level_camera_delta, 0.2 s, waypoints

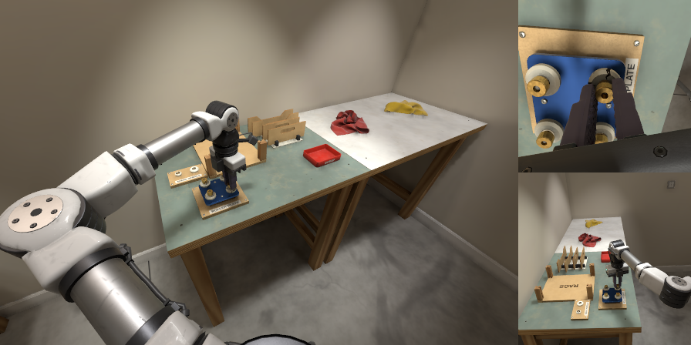R -91 434 483, 0 100 1, 70 1 -72, 16. Base. Camera 510, 0 63 78, 100 0 0

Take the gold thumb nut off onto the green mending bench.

R500500499500443500484 B500500500
